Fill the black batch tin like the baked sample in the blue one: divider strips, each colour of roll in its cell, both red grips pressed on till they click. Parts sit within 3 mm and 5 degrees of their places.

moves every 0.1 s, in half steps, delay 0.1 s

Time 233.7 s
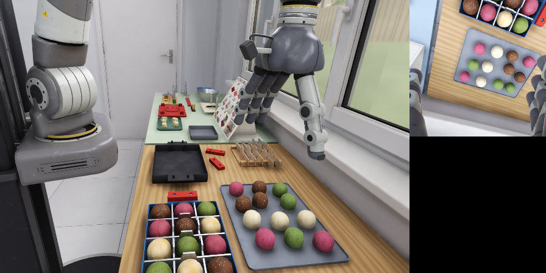C522 R537536357500600500458500591152t500408676i530590678m500590678r470590678e446439381

hold
B496500500
B486500500
B478500500
B480500500
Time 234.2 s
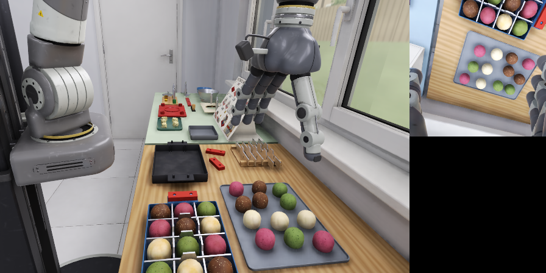C522 R534537355500600500458500591152t500408676i530590678m500590678r470590678e443439379

hold
hold
hold
hold
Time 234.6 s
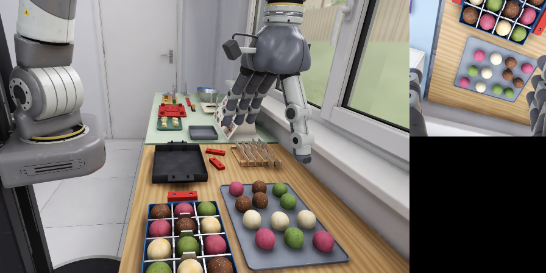C522 R531537354500600500458500591152t500408676i530590678m500590678r470590678e439439377

hold
hold
hold
hold
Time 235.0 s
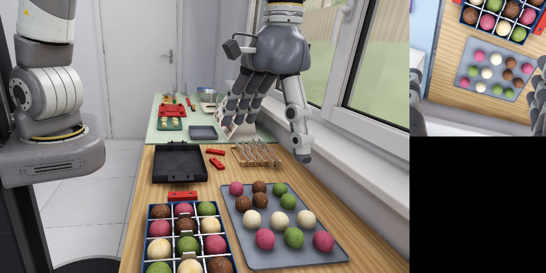C522 R530536354500600500458500591152t500408676i530590678m500590678r470590678e439439377

Ri500501500r500501500
Ri500508497r500508497
Ri500517491r500517491
Ri500528483r500528483
hold
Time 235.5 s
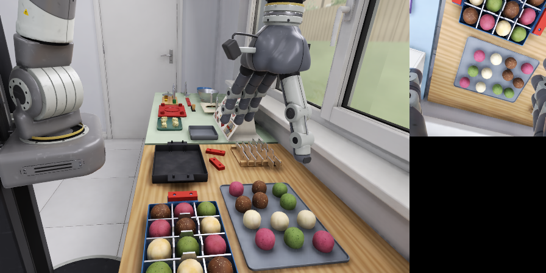C522 R530536354500600500458500591152t500408676i530601673m500590678r470601673e439439377

Ri500518487r500518487
hold
Ri500505496r500505496
hold
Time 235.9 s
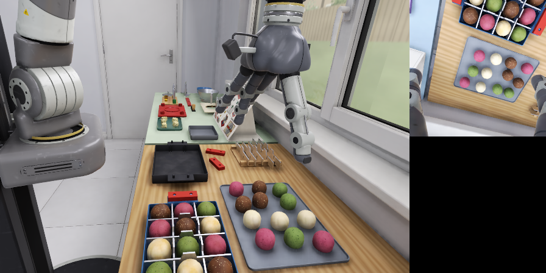C522 R530536354500600500458500591152t500407676i530624658m500590678r470624658e439439377

R502502507500498500500t500506500i500501499m500494500r500501499
R509512527500492500500t500512500m500488500
R515520550502486501500t500511500m500489500
R519526566502484501500t500510499m500490499
R519530572502482501500t500508499m500490499
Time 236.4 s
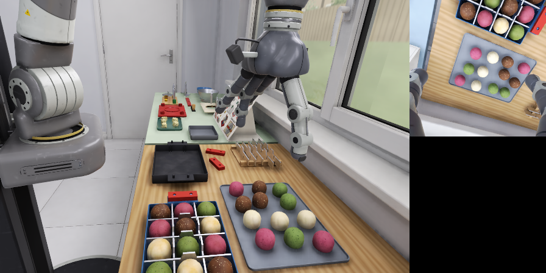C522 R532539359500600501453499588139t500417677i530625657m500579679r470625657e440439378

R521532573502480501500t500507500m500489500
R523530573502480501500t500507500m500488500
R522530575502480501500t500507500m500488500
R520530574502480501500t500507500m500488500
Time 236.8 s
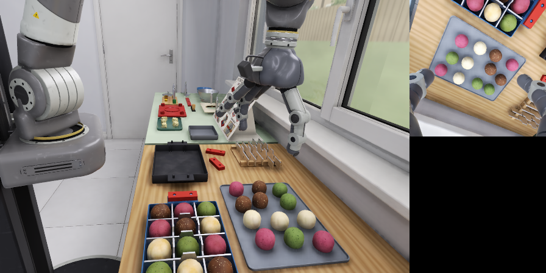C522 R537545375499600502441498581118t500426676i530625657m500567678r470625657e445441379

R520530574502480501500t500508500m500488500
R523530573502480501500t500508499m500488500
R523530573502480501500t500509500m500488500
R521530573502480501500t500509500m500488500
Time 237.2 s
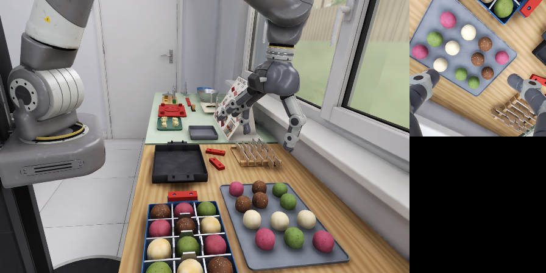C522 R541552392497600502429496570095t500434676i530625657m500552678r470625657e453444381

R521530573502480501500t500510500m500488500
R522530575502480501500t500510500m500488500
R523530573502480501500t500510500m500488500
R521530573502480501500t500511500m500488500
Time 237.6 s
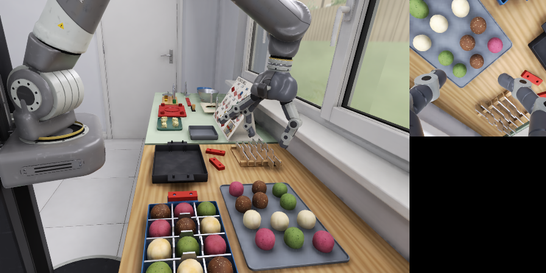C522 R546559408495600503419495559070t500444676i530625657m500538678r470625657e462449385

R520530574502480501500t500511500m500488500
R523530573502480501500t500512500m500488500
R523530573502480501500t500512500m500488500
R520530574502480501500t500512500m500495500
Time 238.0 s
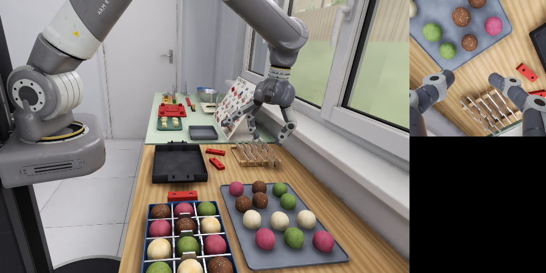C522 R551566424493600503411493545044t500456676i530625657m500524678r470625657e472456389

R520530574502480501500t500513500m500495500
R521530573500480500500t500513500
R523530573500480500500t500513500
R523530573502480501500
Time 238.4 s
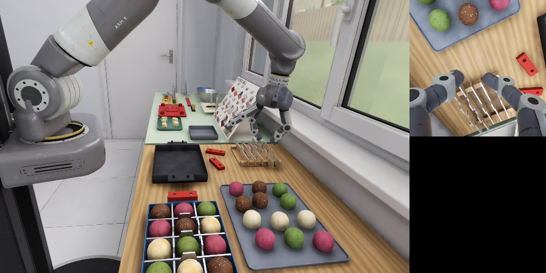C522 R555572441492600502405491531023t500470676i530625657m500517678r470625657e481465397

R520530574502480501500t500508497i500497503m500486495r500497503
R521530573502480501500t500505500i500499500m500500499r500499500
R522530575502480501500t500508497i500498502m500490496r500498502
R523532573500480500500t500499501i500500499m500507502r500500499
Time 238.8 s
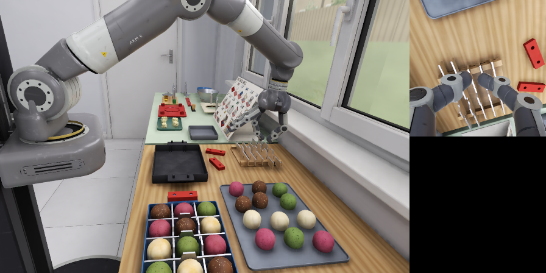C522 R560579457490599501402490516005t500480675i530624658m500509676r470624658e489476406

R523532573500480500500t500501501i500504496r500504496
R518528568500482500500i500504496r500504496
R514520546500488500500i500503497r500503497
R509510526501494498500
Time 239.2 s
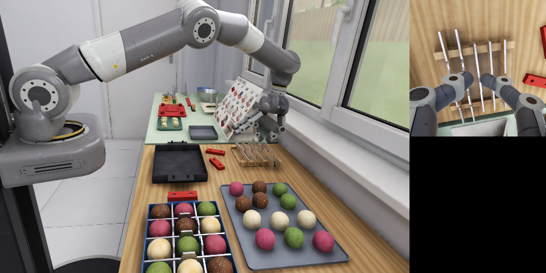C522 R565586473488599500401488501009t500482676i530621661m500514677r470621661e494492419

R507506519502496499500e509524507
R505508520502494501500i500503497r500503497e513532499
R504512522500494500500i500503497r500503497e518540495
R502510523500494500500i500503497r500503497e521548492
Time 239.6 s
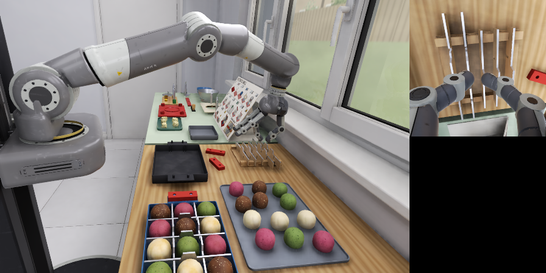C522 R566588478488599500401488496009t500483676i530619662m500515678r470619662e496499422

R505506518500494500500i500503497r500503497e522558488
R508504509500498500500i500503497r500503497e513542491
Re506518495
Ri500505496r500505496
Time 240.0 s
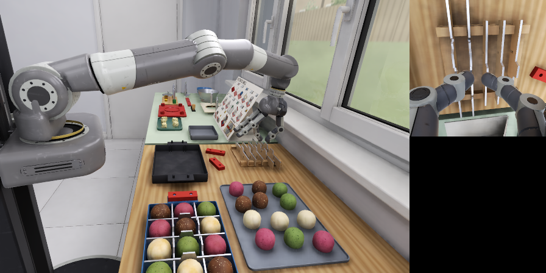C522 R567590482488599499401488492009t500483676i530616664m500515678r470616664e500509420

hold
R502500501
R499502504500498500500i500505496r500505496e504514495
R500502506i500504496r500504496e508530488
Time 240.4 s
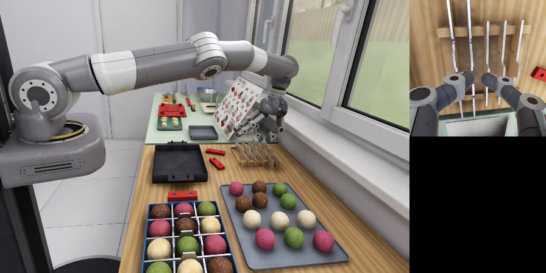C522 R568590482488599499401488493009t500483676i530620661m500515678r470620661e500510420

Re507526490
Ri500504496r500504496
hold
hold
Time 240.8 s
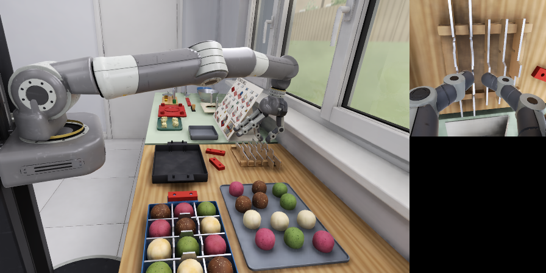C522 R568590483488599499401488492009t500483676i530621661m500515678r470621661e502515418

hold
R497498497 B502500500
R491498495 B505500500
R487500494r500505496 B507500500
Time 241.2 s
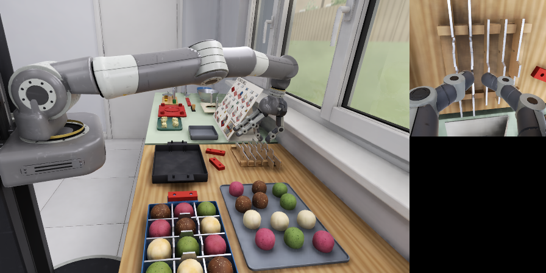C522 R567590483488599499401488492009t500483676i530621660m500515678r470621660e502514418

R481502493i500505496 B509500500
R478500490r500503497 B512500500
R477500487i500503497 B513500500
R475500486 B514500500
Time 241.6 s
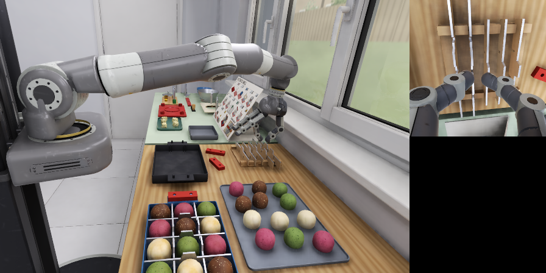C522 R568590483488599499401488492009t500483676i530625657m500515678r470625657e507511413

R472498488 B515500500
R474498490 B515500500
R474500488 B514500500
R474500488e501494469 B513500500
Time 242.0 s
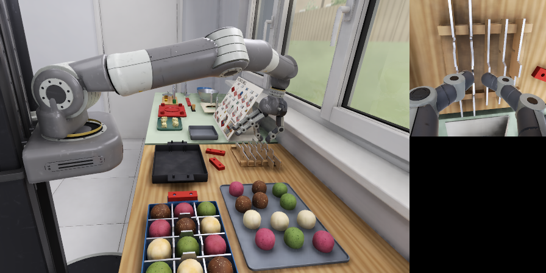C522 R567590483488599499401488492009t500483676i530625657m500515678r470625657e513507408

R478500490e502500471 B512500500
R484500491e500496479 B510500500
R487498494 B508500500
R489498495500500500500 B505500500
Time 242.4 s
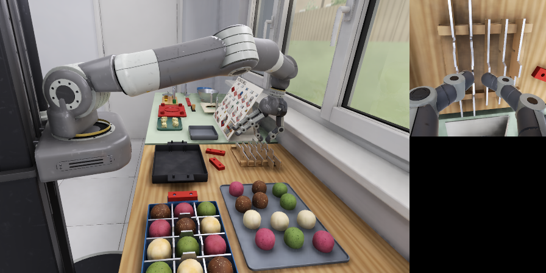C522 R568590483488599499401488492009t500483676i530625657m500515678r470625657e518505404

hold
hold
hold
hold
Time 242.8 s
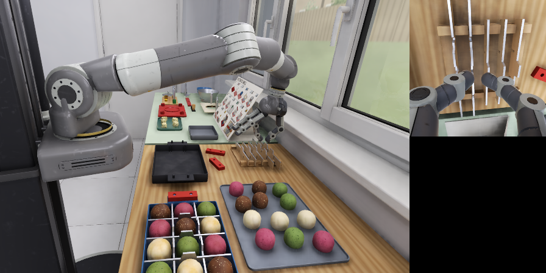C522 R567590482488599499401488492009t500483676i530625657m500515678r470625657e520504403

R518504509500496500500
R534506520500490500500
R536512525500490500500
R532514520500492500500
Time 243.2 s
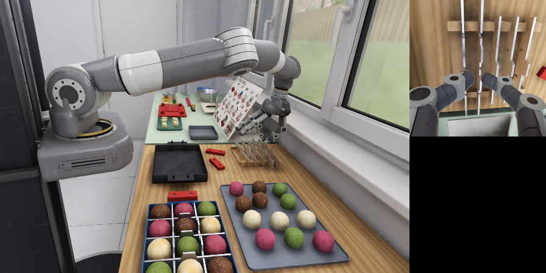C522 R572591485488599498402488487009t500483676i530625656m500515678r470625656e520506408

R518508509
hold
R500500500
hold
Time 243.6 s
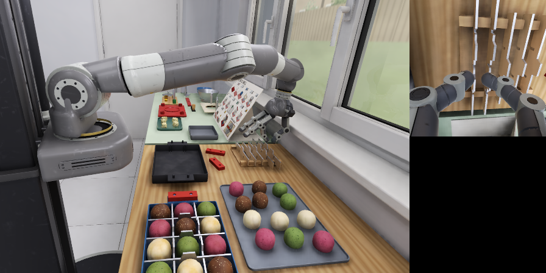C522 R575592487488599498402488485009t500483676i530625656m500515678r470625656e519510415

R500504500
R500518500
R502534501
R501544502
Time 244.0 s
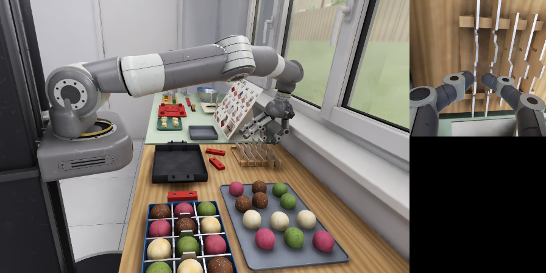C522 R575595487488599498402488485009t500483676i530625656m500515678r470625656e519511415

R502542501
R500532500e505524497
R500522500
R500512500
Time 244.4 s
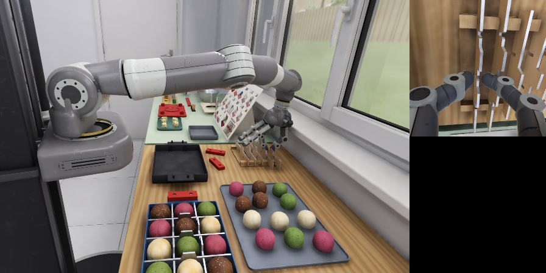C522 R576603488488599498402488485009t500483676i530625656m500515678r470625656e520516415

hold
hold
Rt500505500m500497501
Rm500496501
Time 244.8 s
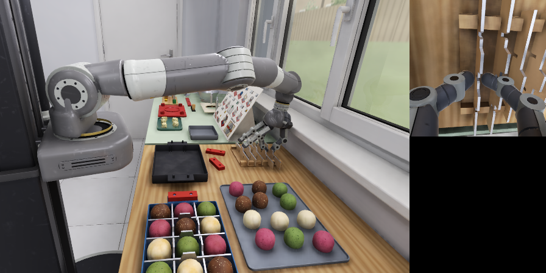C522 R576604488488599498402488485009t500483676i530625656m500515678r470625656e521517415

Rt500506500m500495500
Rt500506500m500494500
Rt500505498i500499501m500491497r500499501
Rt500515492i500494505m500474487r500494505
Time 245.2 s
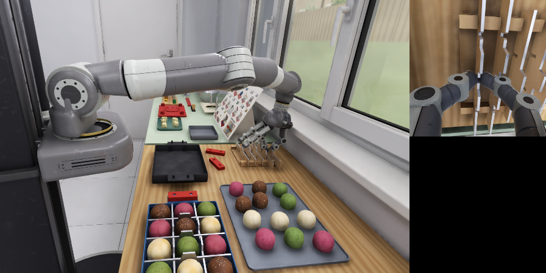C522 R576604488488599498402488485000t500488677i530625656m500512679r470625656e521517415

Rt500525485i500493506m500460474r500493506
Rt500528483i500493506m500457471r500493506
Rt500528484i500492506m500457471r500492506
R501494498t500528484i500492506r500492506
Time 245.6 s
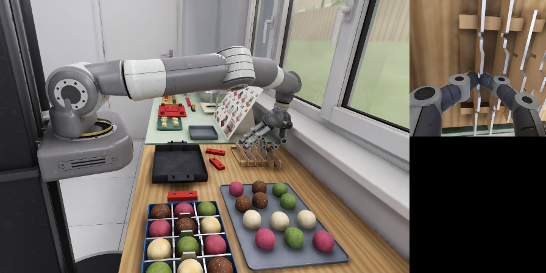C522 R576604488488599498402488485000t500490675i530618663m500510678r470618663e521517415

R501474498i500492506r500492506
R500452500i500492505r500492505
R494438498i500492505r500492505
R485436496i500492505r500492505
